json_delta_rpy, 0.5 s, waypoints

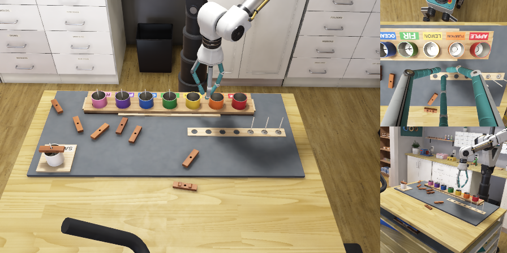R 174 -536 997, 0 0 -100, 97 -24 0, 17, tips 0 -15 200, 13 7 200, -13 7 199. Base. Camera 334 -1473 1818, -15 67 -72, 97 26 3

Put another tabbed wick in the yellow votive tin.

{"arm": {"position": {"x": 177.0, "y": -23.6, "z": -23.0}, "rotation": {"roll": 0.0, "pitch": -0.3, "yaw": -0.1}, "thumb": {"thumb_x": 0.0, "thumb_y": 0.1, "thumb_z": 0.0}, "index": {"index_x": 0.0, "index_y": -0.1, "index_z": 0.0}, "middle": {"middle_x": -0.7, "middle_y": 0.6, "middle_z": 0.0}}, "base": {"forward": 0.2, "left": 0.0, "turn_left": 0.0}}
